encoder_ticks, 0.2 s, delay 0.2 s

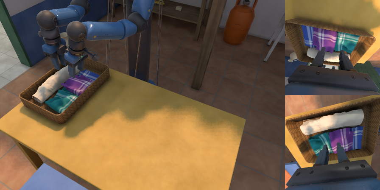R joints -18 16 95 -1 -109 -72, 513 -80 165, 3 0 -100, -100 0 -3, 29. L joints -18 17 93 13 -103 -68, 513 18 165, 2 -24 -97, 100 0 2, 46. Torso joints 763. Base. Camera 1043 638 810, -61 -32 -72, -47 88 2
1847,2235,3123,2041,804,1223,29,1838,2237,3107,2200,872,1277,46,763,0,0,2048

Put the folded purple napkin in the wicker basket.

1800,2098,3355,2011,771,1252,64,1809,2091,3348,2173,849,1301,66,763,0,0,2048
